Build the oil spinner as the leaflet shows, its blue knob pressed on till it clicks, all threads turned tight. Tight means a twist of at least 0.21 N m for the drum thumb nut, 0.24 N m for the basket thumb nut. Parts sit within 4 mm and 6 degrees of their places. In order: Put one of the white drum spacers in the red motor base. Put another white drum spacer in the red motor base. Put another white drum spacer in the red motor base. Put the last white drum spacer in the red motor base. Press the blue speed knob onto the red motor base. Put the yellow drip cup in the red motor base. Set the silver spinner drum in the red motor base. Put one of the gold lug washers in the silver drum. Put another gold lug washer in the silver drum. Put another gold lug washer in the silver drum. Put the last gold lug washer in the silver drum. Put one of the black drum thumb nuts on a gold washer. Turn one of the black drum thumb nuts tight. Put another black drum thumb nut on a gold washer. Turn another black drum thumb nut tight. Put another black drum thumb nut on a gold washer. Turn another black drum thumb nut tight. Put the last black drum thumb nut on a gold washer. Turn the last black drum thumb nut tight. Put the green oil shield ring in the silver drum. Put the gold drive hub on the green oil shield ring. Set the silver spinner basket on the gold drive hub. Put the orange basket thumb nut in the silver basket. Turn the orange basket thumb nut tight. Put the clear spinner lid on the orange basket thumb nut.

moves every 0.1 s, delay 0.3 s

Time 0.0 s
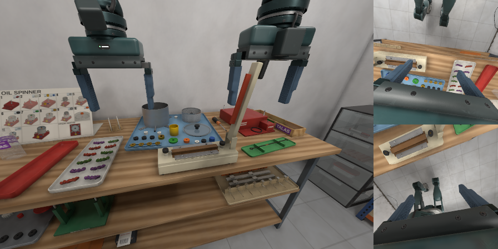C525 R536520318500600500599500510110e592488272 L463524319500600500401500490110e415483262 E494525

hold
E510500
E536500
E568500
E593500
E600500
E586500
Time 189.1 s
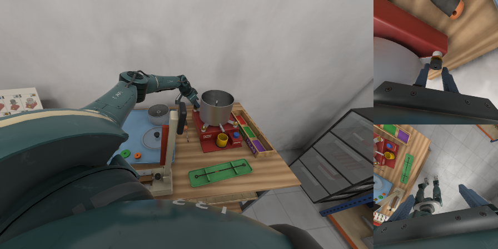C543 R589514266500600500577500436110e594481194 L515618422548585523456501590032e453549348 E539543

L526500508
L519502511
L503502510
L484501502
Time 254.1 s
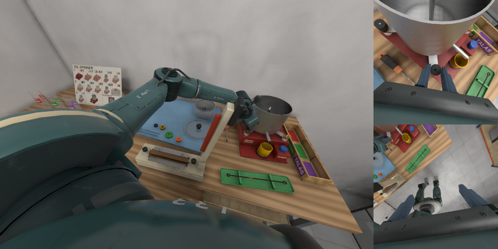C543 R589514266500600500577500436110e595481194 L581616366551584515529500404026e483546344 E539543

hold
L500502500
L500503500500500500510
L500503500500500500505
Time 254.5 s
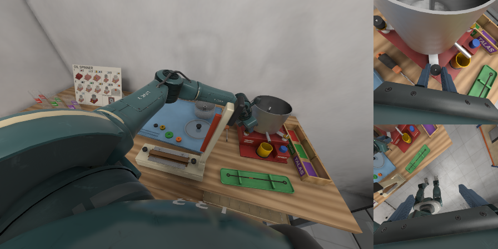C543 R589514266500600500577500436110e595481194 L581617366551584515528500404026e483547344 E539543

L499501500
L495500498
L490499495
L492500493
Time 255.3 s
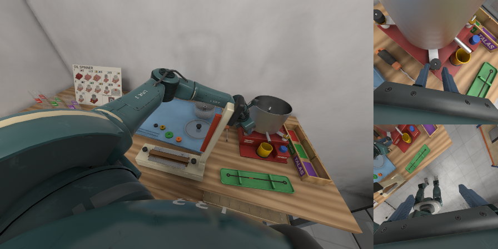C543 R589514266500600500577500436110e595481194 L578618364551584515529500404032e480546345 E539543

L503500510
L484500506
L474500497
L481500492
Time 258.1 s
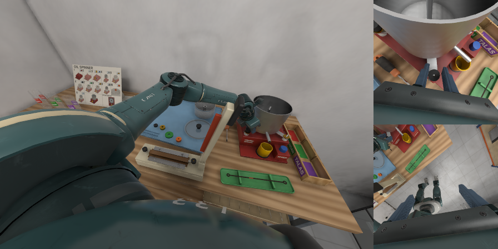C543 R589514266500600500577500436110e594481194 L584618368551585515528500404032e486548342 E539543

L496500490
L515501495
L526501504
L519502509
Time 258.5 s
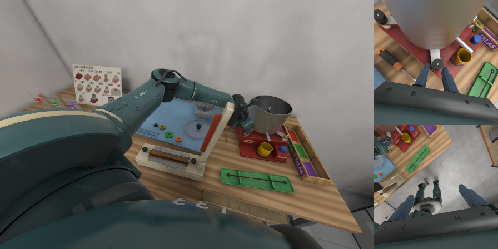C543 R589514266500600500577500436110e595481194 L578618365551584515528500404031e480546345 E539543

L505501511
L498500509
L498499505
hold
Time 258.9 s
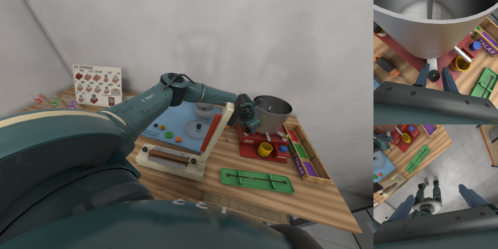C543 R589514266500600500577500436110e594481194 L584619368551585515528500404032e487549342 E539543

hold
L484500500
L473500495
L479500492e481487507
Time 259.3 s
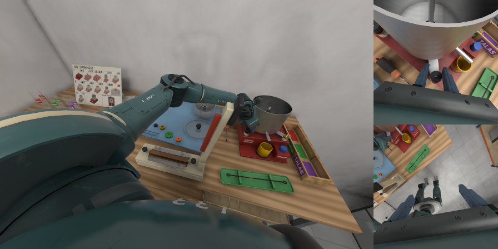C543 R589514266500600501577500436110e594481194 L584619368551585515528500404032e487549342 E539543

L496500490
L515500495
L525501504
L518500509
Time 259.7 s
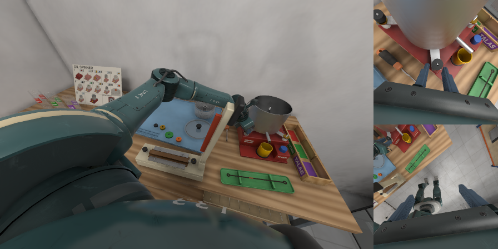C543 R589514266500600500577500436110e595481194 L578619365551584515528500404031e480546345 E539543

L503500511
L484500505
L474500496
L481500492
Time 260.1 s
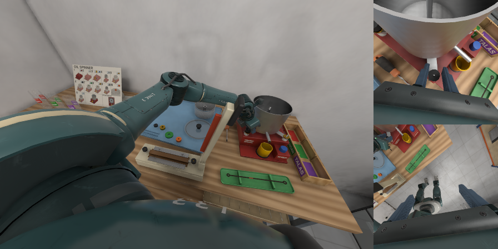C543 R589514266500600500577500436110e594481194 L584619368551585515528500404032e486548342 E539543

L496500490
L516500495
L526500504
L519500509
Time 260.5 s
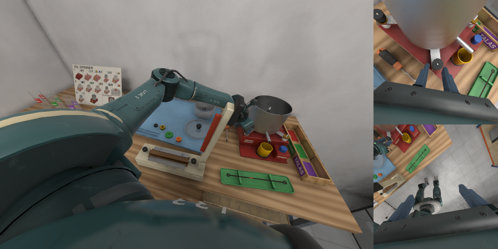C543 R589514266500600500577500436110e595481194 L578619364551584515528500404031e480546345 E539543

L503500510
L484500506
L474500496
L480500492
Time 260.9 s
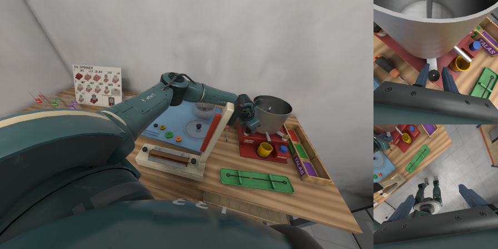C543 R589514266500600500577500436110e594481194 L584619368551585515528500404032e486548342 E539543

L496500490
L515501495
L525501504
L518501509
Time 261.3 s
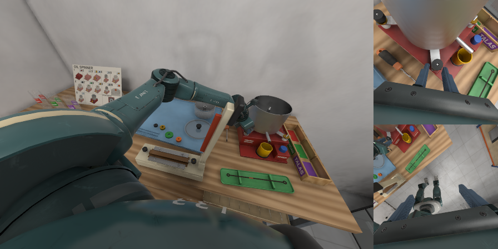C543 R589514266500600500577500436110e595481194 L578619365552584515528500404031e480546345 E539543

L502501510
L484500506
L474500496
L480500492
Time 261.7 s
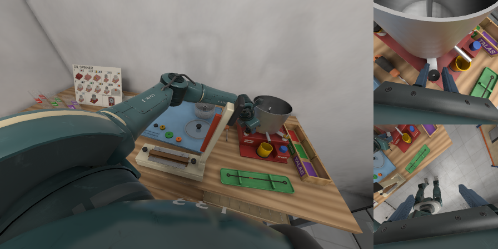C543 R589514266500600500577500436110e594481194 L584619368551585515528500404032e486549342 E539543

L497500490
L516500495
L525501504
L517501509
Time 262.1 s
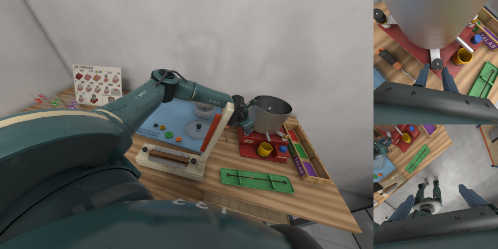C543 R589514266500600500577500436110e595481194 L578619364551584515528500404031e480546345 E539543

L503500511
L484500506
L474500497e475489510
L480500492
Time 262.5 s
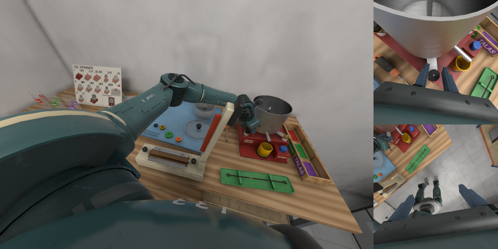C543 R589514266500600500577500436110e594481194 L584619368551585515528500404032e486549342 E539543

L496500490
L516500495
L526500504
L518500509
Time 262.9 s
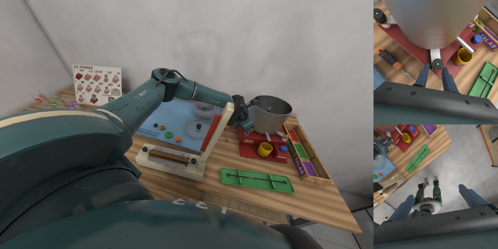C543 R589514266500600500577500436110e595481194 L578619364551584515528500404032e481546345 E539543

L503500511
L485500505
L475500497
L486500498
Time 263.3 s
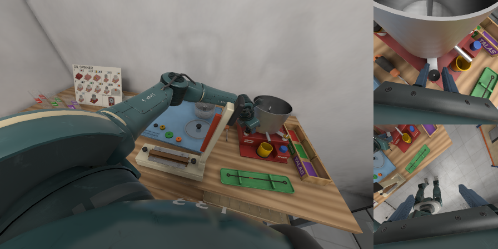C543 R589514266500600500577500436110e594481194 L584619368551585515528500404031e487548342 E539543

L504500499
L508501500
hold
hold
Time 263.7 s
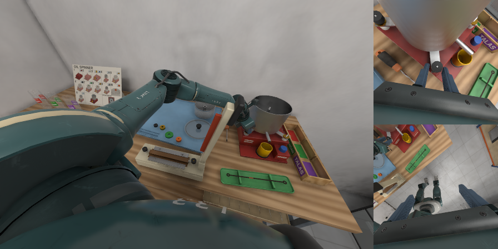C543 R589514266500600500577500436110e595481194 L580619366551584515528500404032e483547344 E539543

hold
L500500500500500500469
hold
hold
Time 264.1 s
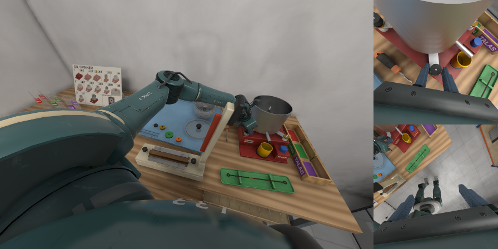C543 R589514266500600500577500436110e595481194 L581619366551585515528500404031e483547344 E539543

hold
L500500500500503500500
L500500500500510500500
L500500500500515500500
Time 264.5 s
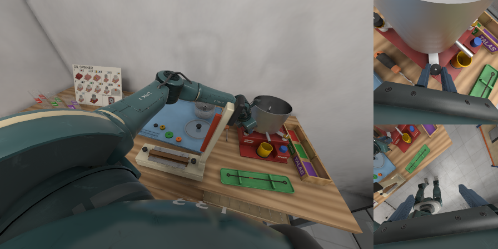C543 R589514266500600500577500436110e595481194 L581619366551585515528500404027e483547344 E539543

L500500500500516500500
L500500499500516500500
L500500499500516500500
L500500499499512500500
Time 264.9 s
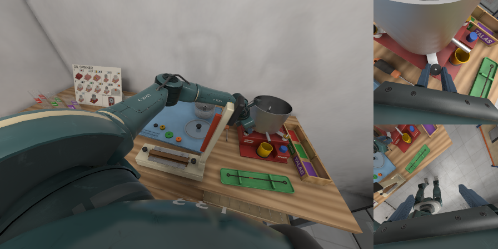C543 R589514266500600500577500436110e595481194 L581619366553585505510500400027e482551344 E539543

L500500499499506500500
hold
hold
hold
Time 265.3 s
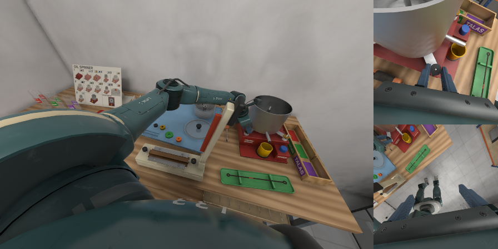C543 R589514266500600500577500436110e595481194 L581619366553585497493500400027e483554343 E539543

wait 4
L500500499500500500510
hold
hold
hold
L500500500500497500500
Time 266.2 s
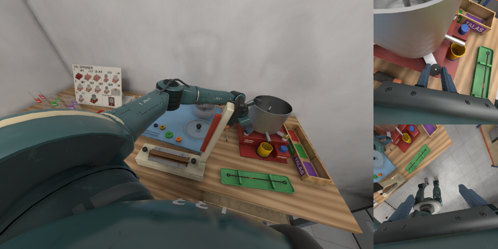C543 R589514266500600500577500436110e595481194 L581619366553585496493500400031e483554343 E539543

L500500500500490500500
L500500501500486500500
L500500501500485500500
L501499501501484500500
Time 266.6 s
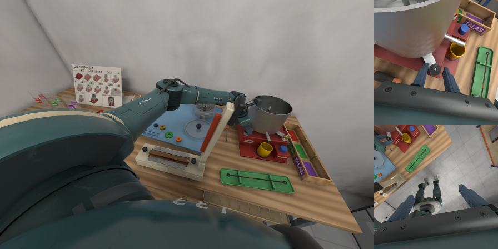C543 R589514266500600500577500436110e595481194 L581619366553585497495500400037e483553343 E539543

L500500501500484500500
L500499500500488499500e503488500
L500500500
L500500500500499500500
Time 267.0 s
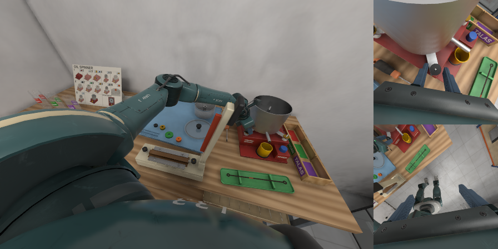C543 R589514266500600500577500436110e595481194 L581619366552585511520500402037e483548344 E539543

hold
L500500500500500500463
hold
hold
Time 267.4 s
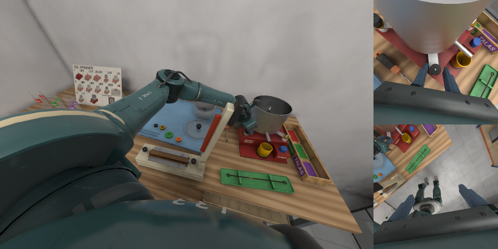C543 R589514266500600500577500436110e595481194 L581620366552584515528500404037e483546344 E539543

hold
L500500499500503500500
L500500499500508501500
L500500499500512501500
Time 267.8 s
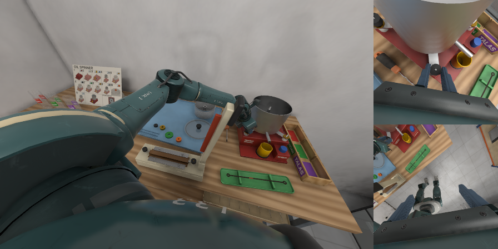C543 R589514266500600500577500436110e595481194 L581620366552584515528500404026e483546344 E539543

L500500499500514500500
L500500499500511500500
L500500499500506500500
hold
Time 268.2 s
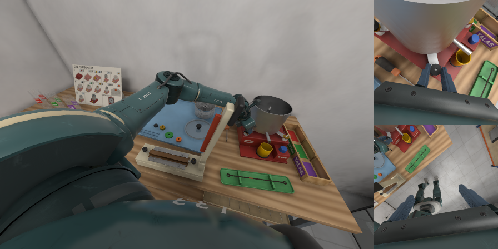C543 R589514266500600500577500436110e595481194 L581619366552585510519500402026e483548344 E539543

hold
L500500499500501500512
hold
hold
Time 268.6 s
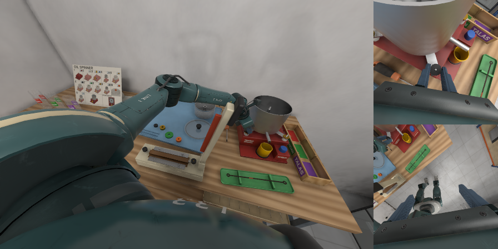C543 R589514266500600500577500436110e595481194 L581619366553584505509500400026e483550344 E539543

hold
L500497500
L500484500
L495471502500500501506
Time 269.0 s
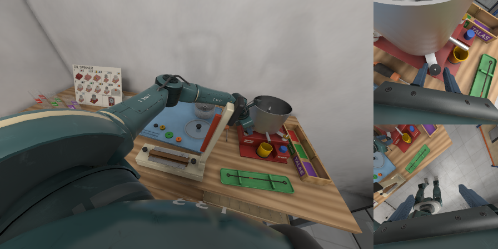C543 R589514266500600500577500436110e595481194 L581619366553584505509500400038e483550344 E539543

L473478508499501506500
L450494514499502511500
L439504518499502513500
L436507518498502514500
